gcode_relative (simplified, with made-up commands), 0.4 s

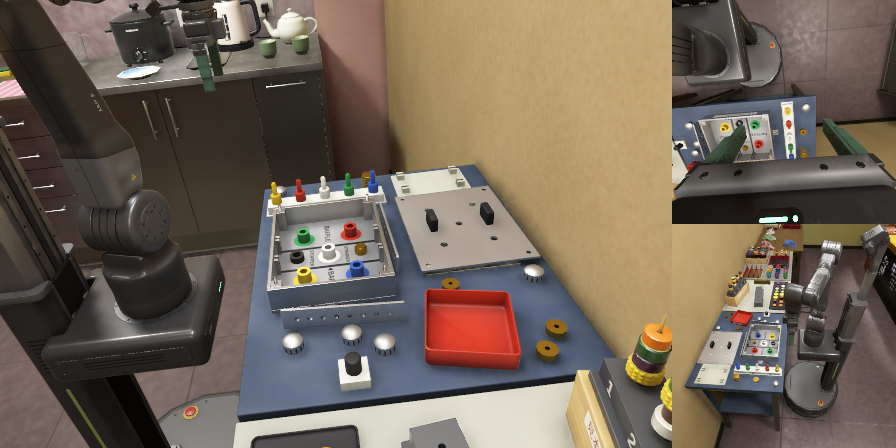R 219 279 349, 0 0 -100, 0 100 0, 110. Base. Camera 438 -750 608, 0 84 -54, 99 -7 -10

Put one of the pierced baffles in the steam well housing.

G91 G1 X30.5 Y-67.5 Z-17.1 A0.0 B0.1 C-0.8 S110.0
